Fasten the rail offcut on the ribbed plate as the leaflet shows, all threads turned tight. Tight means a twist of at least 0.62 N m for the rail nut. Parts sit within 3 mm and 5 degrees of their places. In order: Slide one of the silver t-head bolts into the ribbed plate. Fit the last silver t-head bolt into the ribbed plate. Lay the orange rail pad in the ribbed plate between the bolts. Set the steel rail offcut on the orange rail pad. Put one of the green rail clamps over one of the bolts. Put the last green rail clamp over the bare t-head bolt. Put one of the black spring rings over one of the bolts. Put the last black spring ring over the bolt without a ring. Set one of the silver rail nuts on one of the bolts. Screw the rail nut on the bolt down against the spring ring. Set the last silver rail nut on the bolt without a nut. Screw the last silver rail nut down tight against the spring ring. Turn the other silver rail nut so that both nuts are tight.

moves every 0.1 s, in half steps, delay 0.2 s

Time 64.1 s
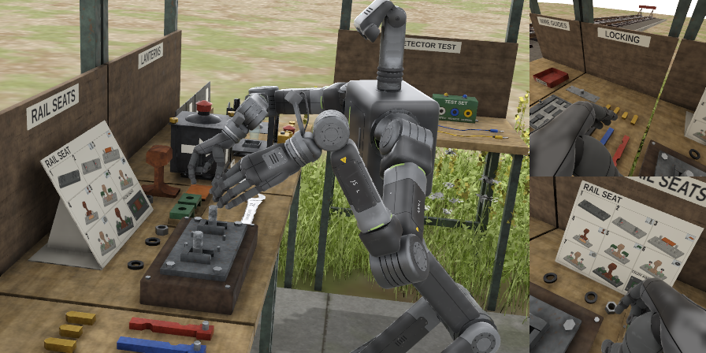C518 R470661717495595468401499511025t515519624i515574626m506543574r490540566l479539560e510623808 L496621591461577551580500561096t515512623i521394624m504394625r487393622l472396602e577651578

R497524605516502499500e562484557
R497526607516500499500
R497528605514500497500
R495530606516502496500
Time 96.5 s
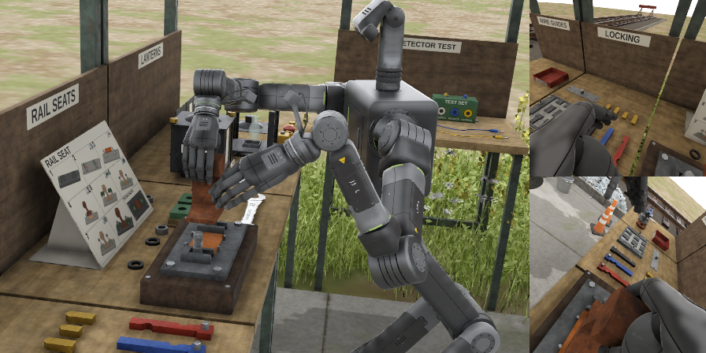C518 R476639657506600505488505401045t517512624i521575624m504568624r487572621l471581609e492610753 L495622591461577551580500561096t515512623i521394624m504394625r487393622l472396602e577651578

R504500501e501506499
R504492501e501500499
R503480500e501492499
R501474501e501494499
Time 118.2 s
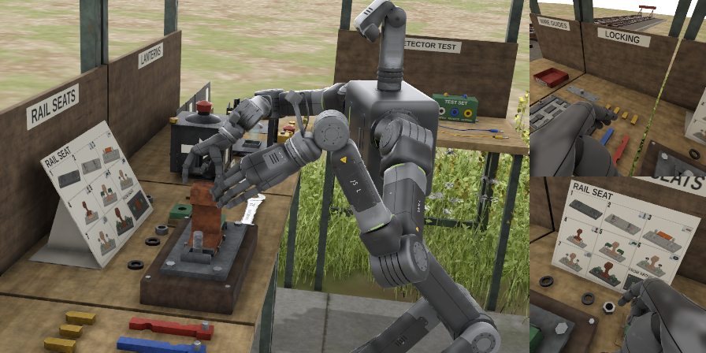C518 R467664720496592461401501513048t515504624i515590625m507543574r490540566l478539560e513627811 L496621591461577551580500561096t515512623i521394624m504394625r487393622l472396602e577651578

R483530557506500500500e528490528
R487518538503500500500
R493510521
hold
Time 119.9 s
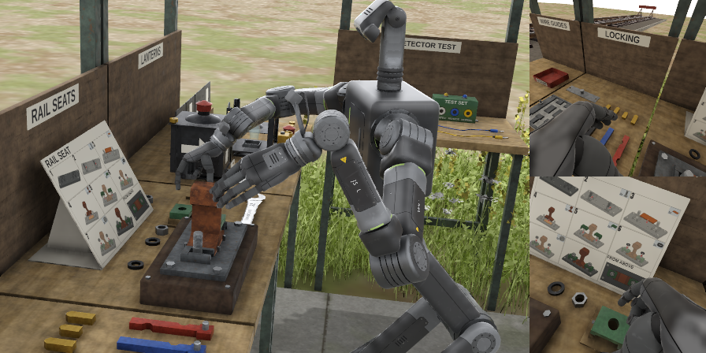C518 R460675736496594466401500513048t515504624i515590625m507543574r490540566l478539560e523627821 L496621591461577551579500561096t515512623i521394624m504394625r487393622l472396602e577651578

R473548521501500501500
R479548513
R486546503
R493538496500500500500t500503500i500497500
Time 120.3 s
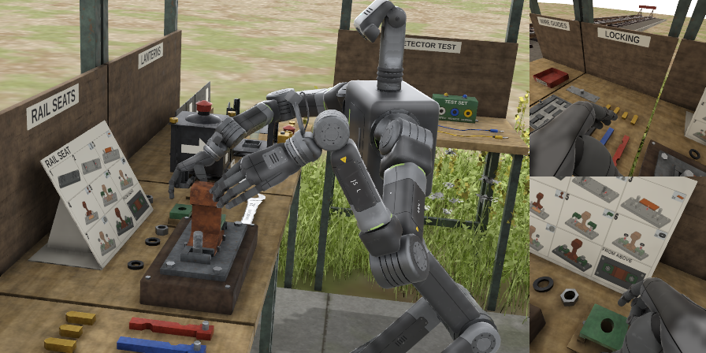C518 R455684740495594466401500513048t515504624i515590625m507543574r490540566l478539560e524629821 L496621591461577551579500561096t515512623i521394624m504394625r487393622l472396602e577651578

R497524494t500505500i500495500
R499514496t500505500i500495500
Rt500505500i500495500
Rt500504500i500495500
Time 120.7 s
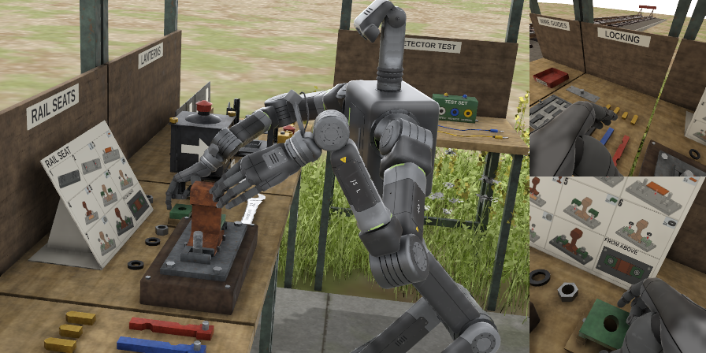C518 R454691739496594466401500513042t515508624i515585625m507543574r490540566l478539560e523633818 L496621591461577551579500561096t515512623i521394624m504394625r487393622l472396602e577651578

R501498501t500504500i500495500
Rt500504500i500495500
Ri501500500
Rt501500500i500499500
Rt501513499i502486499m500500498r500500499l501500499
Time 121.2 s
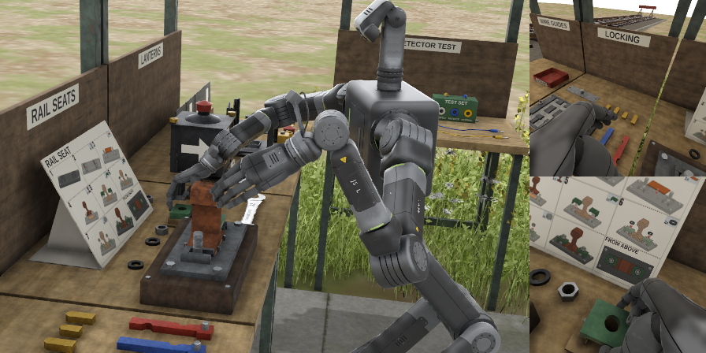C518 R454691739495594466401500513035t515512624i515581625m507543574r490540566l478539560e523633818 L496621591461577551579500561096t515512623i521394624m504394625r487393622l472396602e577651578

Rt502526495i503472494m500500497r500500497l501500497
Rt502535491i504464490m500500497
R501496501m500500497r500500497l501500497
R501492501t502537490i504464489m500500497r500500497l501501497
R500484503t503536490m500500497
R500472500500498500500m500500497r500500497l500500498e496484501
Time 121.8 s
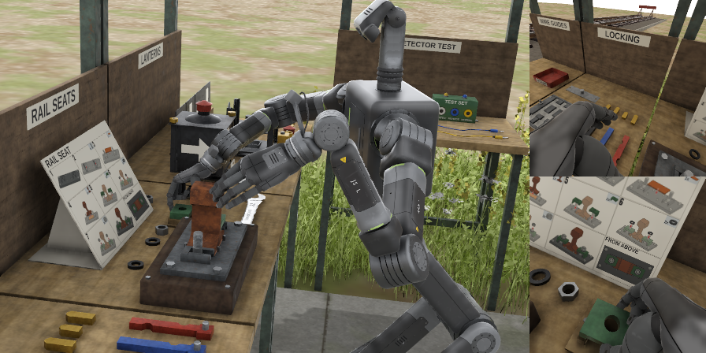C518 R454691739496594466401500513032t515514624i514579625m507543570r490540563l479539556e523633818 L496621591461577551579500561096t515512623i521394624m504394625r487393622l472396602e577651578

R503456500500492500500m500500497r500501497l500500498e499470510
R504438501500486500500
R507422504499474501500m500500497r500501498l500501498
R511410503499464501500
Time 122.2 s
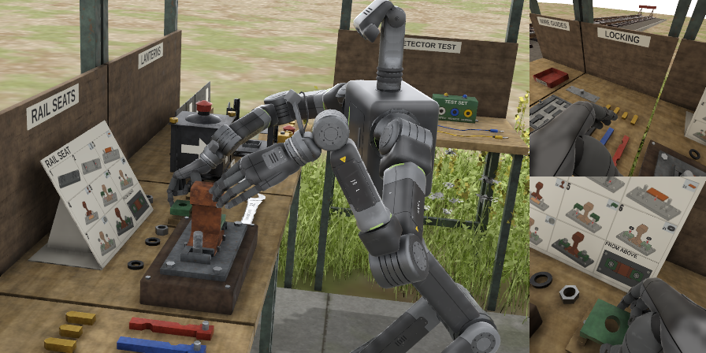C518 R454687739497594466401500511032t515514624i513579625m507544567r490540559l479540554e523630819 L496621591461577551579500561096t515512623i521394624m504394625r487393622l472396602e577651578

R516404504500454500500
R517400503500448500500m500501498r500501499l500501499
R518398504500446500500
R521398501499446499500
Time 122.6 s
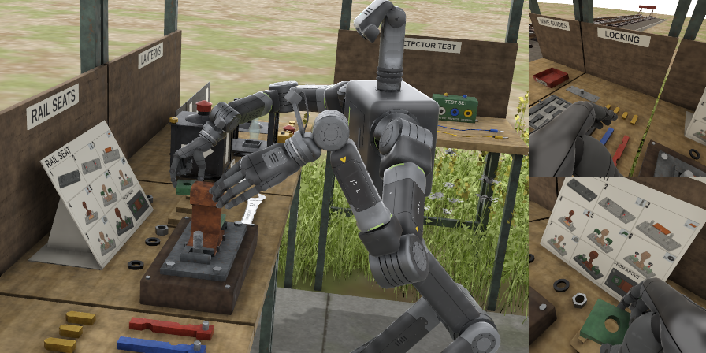C518 R456670739505594467401500486032t515514624i513579625m507544564r490541558l479540552e525621823 L496621591461577551580500561096t515512623i521394624m504394625r487393622l472396602e577651578

R523398503499446499500t502536490r499501499
R523400503500446500500
R523410503500452500500
R518424501500460500500e480478486
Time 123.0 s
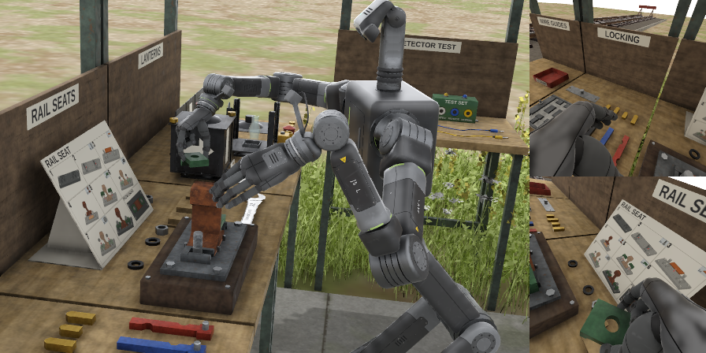C518 R461649740517594471414500449032t515514624i513579625m507545563r490542557l478541551e526615825 L496621591461577551579500561096t515512623i521394624m504394625r487393622l472396602e577651578

R514446500500470500500e486482489
R510464501499480499500
R506480500499490499500
R501492501
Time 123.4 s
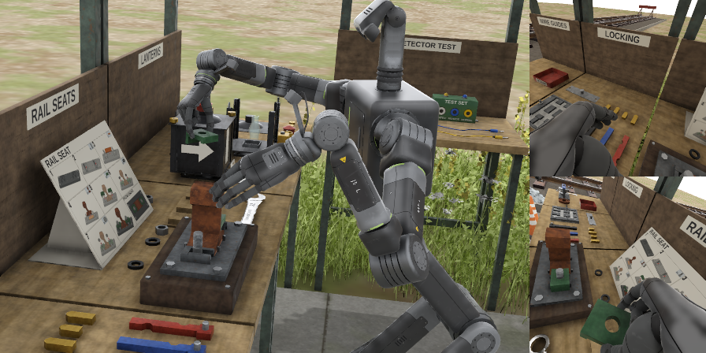C518 R465634741524594477433500426032t514514624i513579625m507545563r490542556l478541551e522611822 L496621591461577551580500561096t515512623i521394624m504394625r487393622l472396602e577651579

hold
hold
hold
B502505503
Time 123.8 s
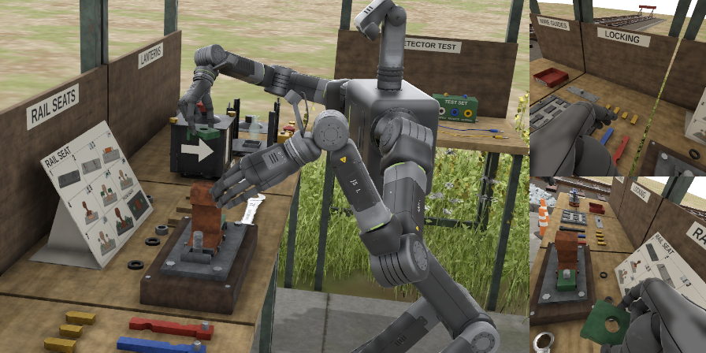C518 R465632741526594478436500423032t514514624i513579625m507545563r490542556l478541551e521610821 L496621591461577551580500561096t515512623i521394624m504394625r487393622l472396602e577651579

B505515507
B509526513
B513536518
B516545523
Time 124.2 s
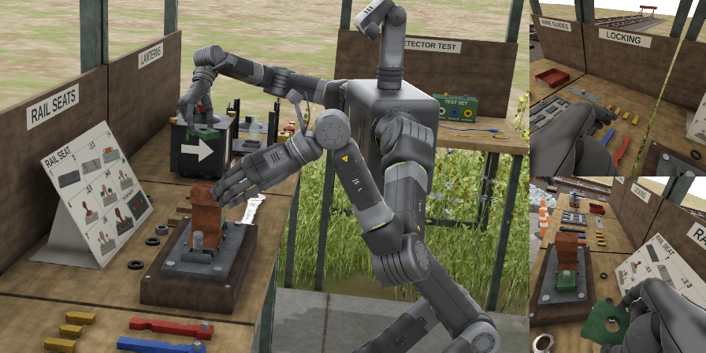C518 R464632737526594477437499422032t514514624i513579625m507545563r490542556l478541551e518610814 L497621588461577550579500562096t515512623i521394624m504394625r487393622l472396602e579651573

B517552526
B519557528
B520561530
R503494500 B520562531
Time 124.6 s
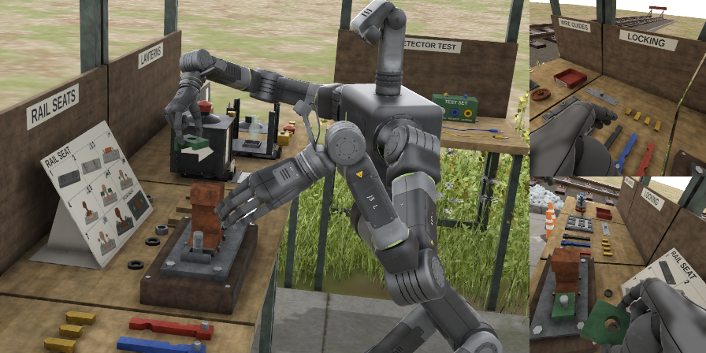C518 R459632710528594480442500419032t514514624i513579625m507545563r490542556l478541551e508610794 L500622563458577548575500566096t515512623i521394624m504394625r487393622l472396602e583651557

B520562531
B520561531
B519558529
B518551526
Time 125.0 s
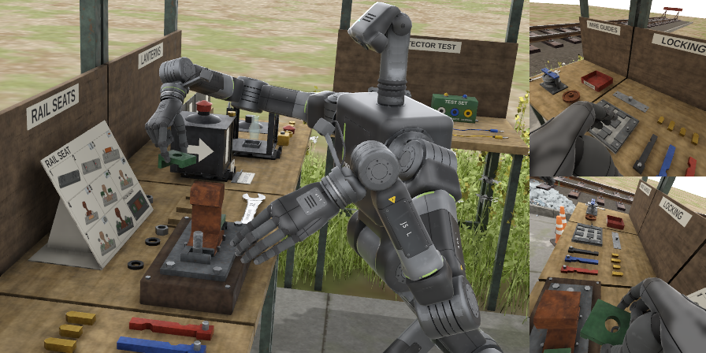C518 R454632670530594482450500414032t514514624i513579625m507545563r490542556l478541551e496610759 L509622528453577544568500573096t515512623i521394624m504394625r487393622l472396602e591651529

B515544522
B512536518
B509527513
B506516508
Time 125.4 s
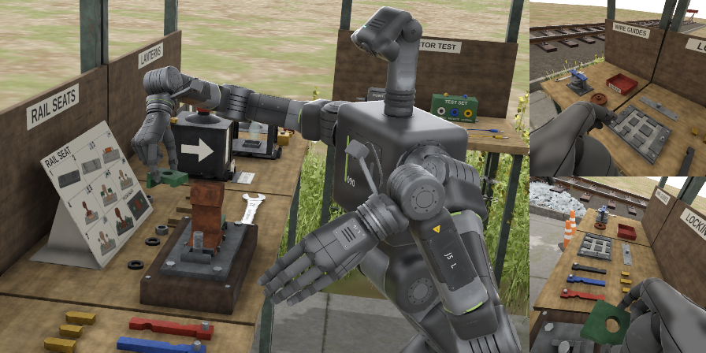C518 R453632632531594485457500410032t514514624i513579625m507545563r490542556l478541551e487610723 L520622495450577540562499579096t515512623i521394624m504394625r487393622l472396602e603650503

hold
hold
hold
hold
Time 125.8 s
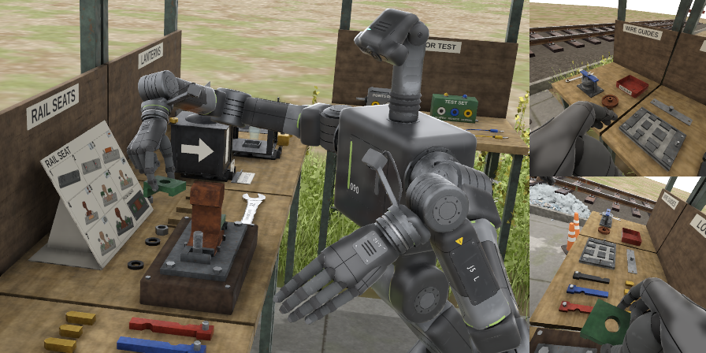C518 R453632624531594486459500409032t514514624i513579625m507545563r490542556l478541551e485610717 L523622488449577539560500580096t515512623i521394624m504394625r487393622l472396602e605650498

hold
hold
hold
hold
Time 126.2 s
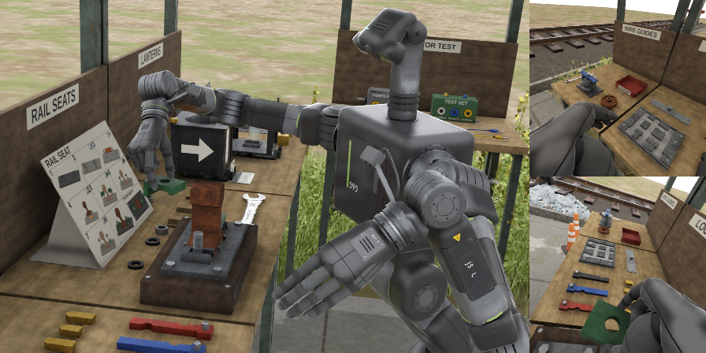C518 R453632625531594486459500409032t514514624i513579625m507545563r490542556l478541551e485610717 L523621489449577539560500580096t515512623i521394624m504394625r487393622l472396602e605651499

hold
R503498503500494500500
R506502503500486500500
R510510504500474500500
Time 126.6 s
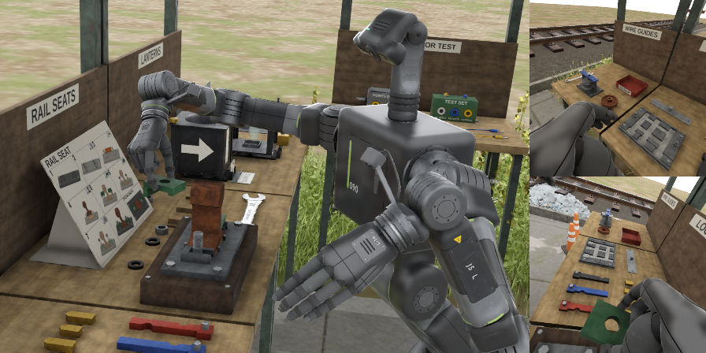C518 R453632624531594486460500409032t514514624i513579625m507545563r490542556l478541551e485610717 L523621488449577539560500580096t515512623i521394624m504394625r487393622l472396602e605651499

R514516506500464500500
R517520509500454500500
R520522509500448500500
R521524510500444500500
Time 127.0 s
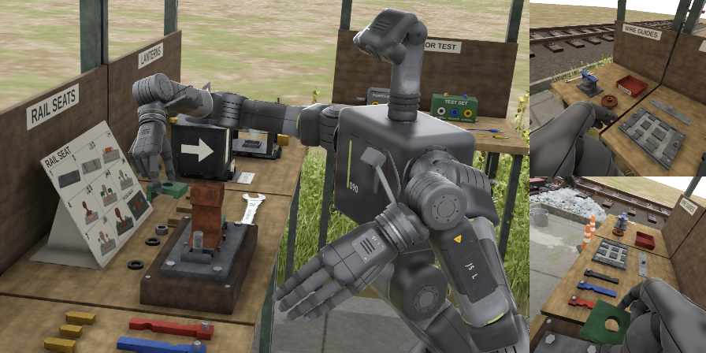C518 R455635625533594493480500402032t514514624i513579625m507545563r490542556l478541551e483613714 L523621488449577539560500580096t515512623i521394624m504394625r487393622l472396602e605651499

R521524510500444500500
R523526509500444500500e485510467
R523526509500444500500e483508463
R524524510500444500500e485506465
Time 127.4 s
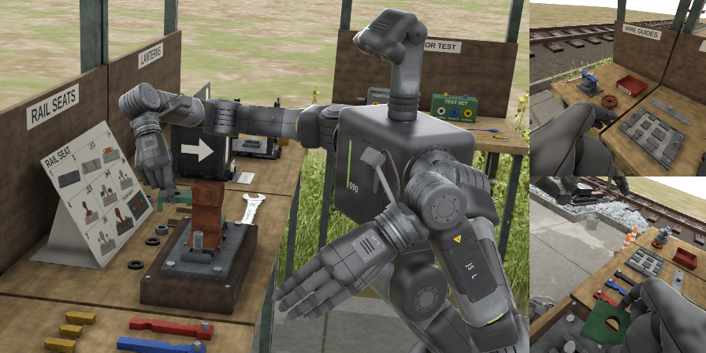C518 R459640628534594505515500401032t514514624i513579625m507545563r490542556l478541551e480616708 L523621488449577539560500580096t515512623i521394624m504394625r487393622l472396602e605651499

R524524510500444500500t502536490i506463489r500501499
R524526510500444500500
R523526511501444501500
R524526510501444501500e489504466
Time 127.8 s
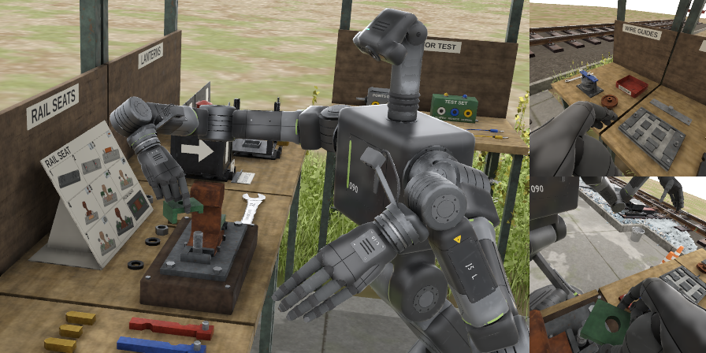C518 R464647630529594518554499416032t514514624i513579625m507545563r490542556l478541551e477618701 L523621488449577539560500580096t515512623i521394624m504394625r487393622l472396602e605651499

R524524510500444500500e490488473
R524524510500444500500e490478476
R524524510500444500500e492474477
R521520510500452500500e493470482
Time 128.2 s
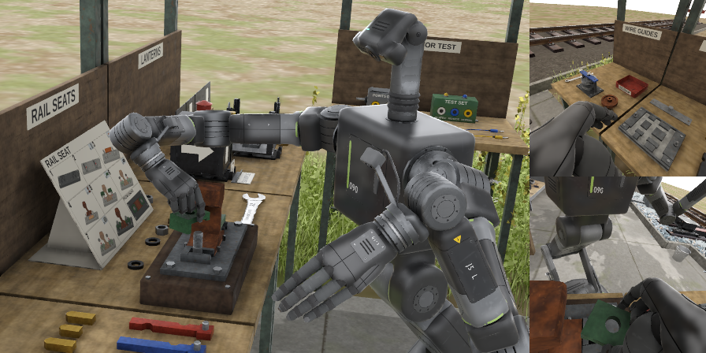C518 R468654633518594529586500449032t513514624i513579625m507545563r490543556l478541551e474617693 L523621488449577539560500580096t515512623i521394624m504394625r487393622l472396602e605651499

R518516510500458500500e494470483
R514510509500470500500e496478487
R510506504500480500500e497484492
R506500503
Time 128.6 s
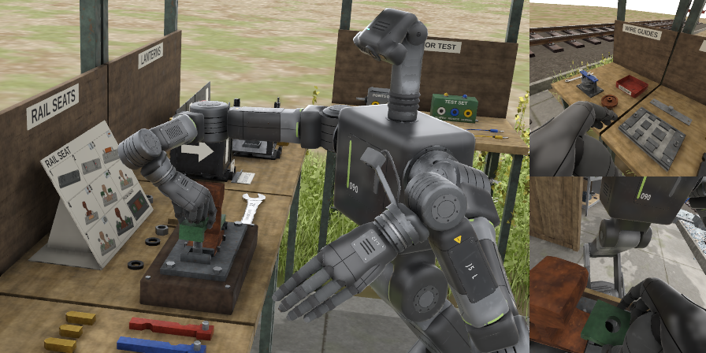C518 R472659635507594534598500481032t513514624i513579625m507545563r490543556l478541551e473612689 L523621488449577539560500580096t515512623i521394624m504394625r487393622l472396602e605650499

hold
hold
hold
hold
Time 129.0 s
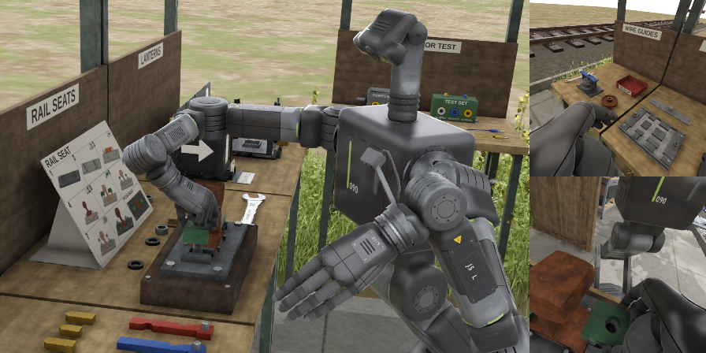C518 R473660635505594534599500487032t513514624i513579625m507545563r490543556l478541551e473611689 L523621488449577539560500580096t515512623i521394624m504394625r487393622l472396602e605651499

hold
R503496503
hold
hold
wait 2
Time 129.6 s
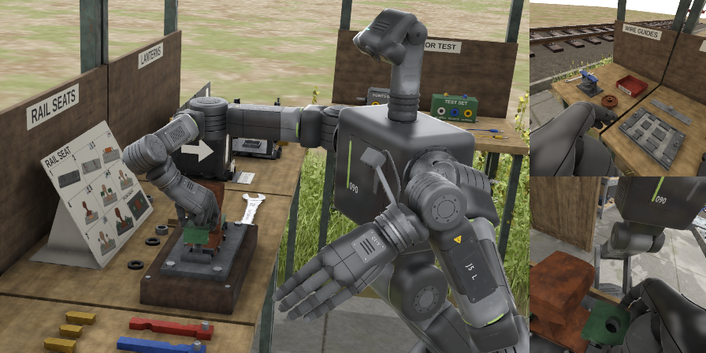C518 R473660635505594534599500487032t513514624i513579625m507545563r490543556l478541551e473611689 L523621488449577539560500580096t515512623i521394624m504394625r487393622l472396602e605651499

R501496501t504536490e499488496
R500498500501500501500e500482497
R500502500e500484497
R500510500501502501500e499496496
R500520503e500506500
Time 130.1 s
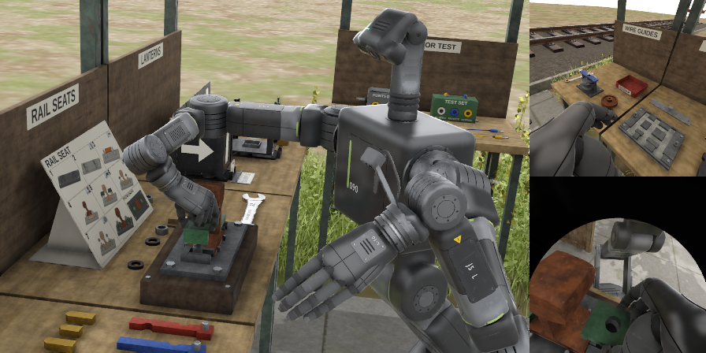C518 R473660635505594535599500487032t513514624i513579625m507545563r490543556l478541551e473609689 L523621488449577539560500580096t515512623i521394624m504394625r487393622l472396602e605650499

R500530503
R501536501
R501538501
R501534501
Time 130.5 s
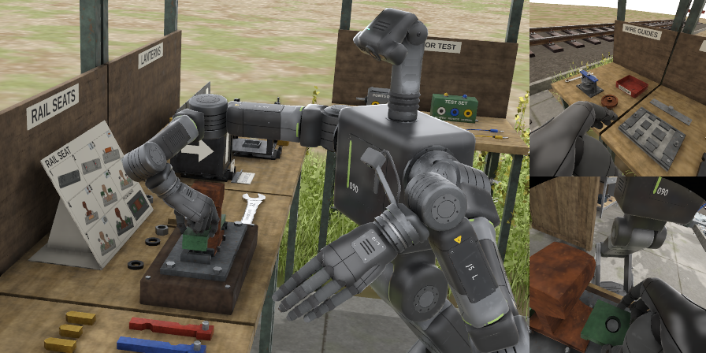C518 R472665635504593535599501486032t513514624i513579625m507545563r490543556l478541551e473610688 L523621488449577539560500580096t515512623i521394624m504394625r487393622l472396602e605650499

R501522501
R501512501
Rt505536490
hold
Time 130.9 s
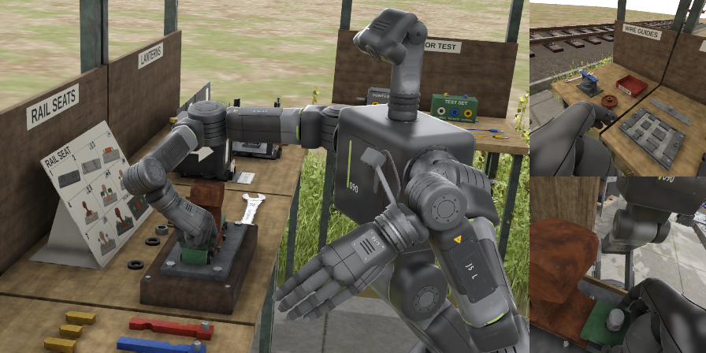C518 R472674635504593535599501486032t513514624i513579625m507545563r490543556l478541551e473614687 L523622488449577539560500580096t515512623i521394624m504394625r487393622l472396602e605651499

hold
R501500501t503528494i505472494
Rt500510499i501490499
Rt499500500i500501500
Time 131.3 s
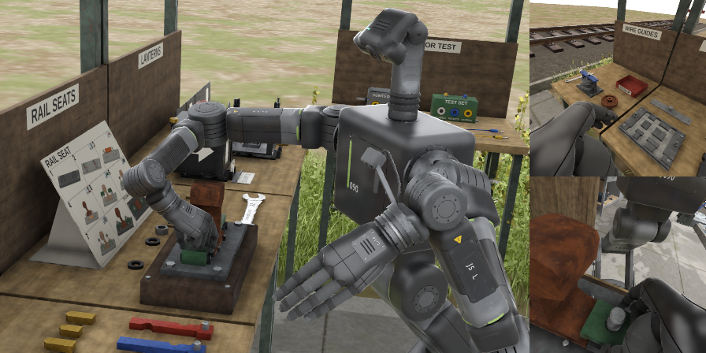C518 R472674635504593535599501486032t514514624i513578625m507545563r490543556l478541551e473615687 L523621488449577539560500580096t515512623i521394624m504394625r487393622l472396602e605651499

Rt499499500i499501500
Rt499499500i499502500
Rt500499500i500502500
Rt500494500i500505500m500500502r500499501l500499501
Rt500491499i501508500m500499506r500499502l501498503
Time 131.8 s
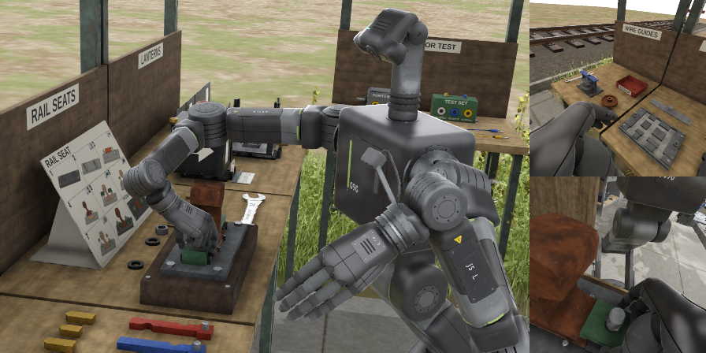C518 R473674635504593535599501486037t514511625i513581625m507545563r490543556l478541551e473615687 L523621488449577539560500580096t515512623i521394624m504394625r487393622l472396602e605651499

Rt501494500i501506500r500498506l501498505
Rt501499500i501502500m500500506r500499504
Ri501499500m500500506
Rr500498503l500500502
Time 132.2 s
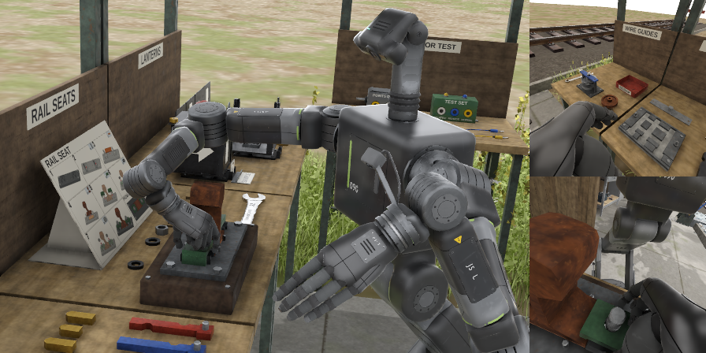C518 R473674635504593535599501486047t515504624i514588625m507544569r490541561l479539555e473615687 L523622488449577539560500580096t515512623i521394624m504394625r487393622l472396602e605651499

Rt500501500r500498503
Rm500500501r500499503l500500502
Rr500500502
Rt500497500i500503500l501500502
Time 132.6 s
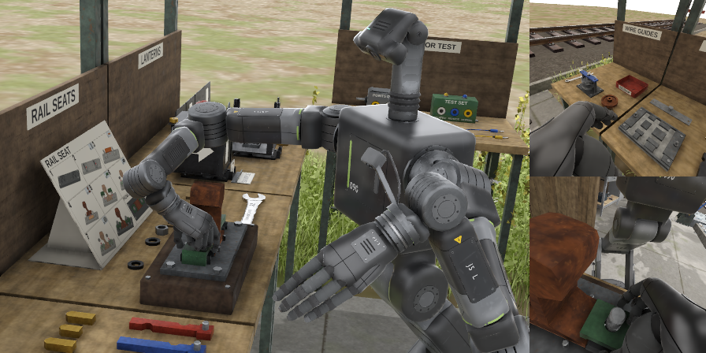C518 R473674635504593535599501486045t515506624i515587625m507543574r490539564l478539558e473615687 L523621488449577539560500580096t515512623i521394624m504394625r487393622l472396602e605651499

R500492500r500501501
R500482497t500498500r500501501
R500466497499502501500
R499450499499506501500e501472510
R494430506496510501500e503464520
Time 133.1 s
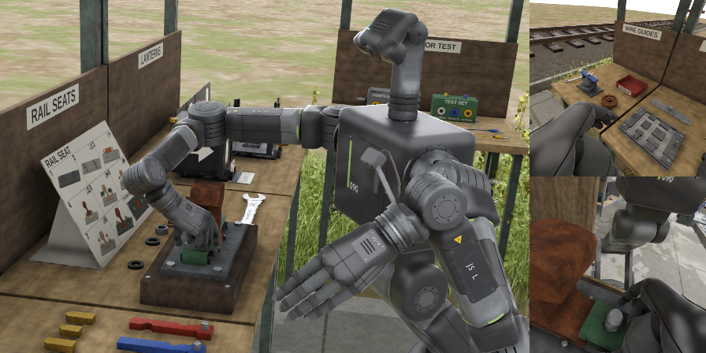C518 R472670634504594535599501485048t515504624i515590625m507543574r490540566l479539559e473613687 L523622488449577539560500580096t515512623i521394624m504394625r487393622l472396602e605651499

R490416516494516500500e508462534
R487410532493520501500e513466547
R483406548492524503500e520462559
R479416564492526503500e527466569
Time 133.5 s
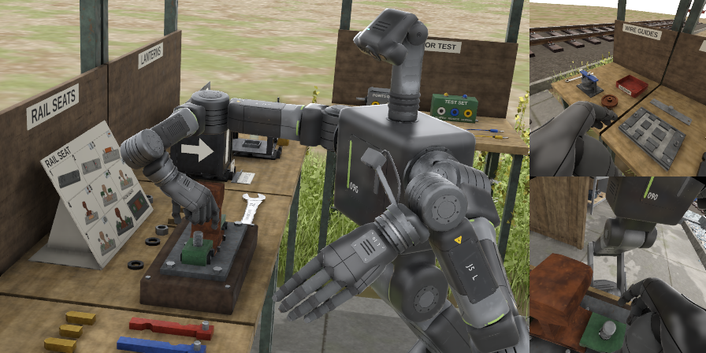C518 R471656636507595532597501477048t515504624i515590625m507543574r490540566l479539559e473607691 L523621488449577539560500580096t515512623i521394624m504394625r487393622l472396602e605651499

R473426575492526503500
R469444585492524503500
R464460592492524503500
R463478599493526504500
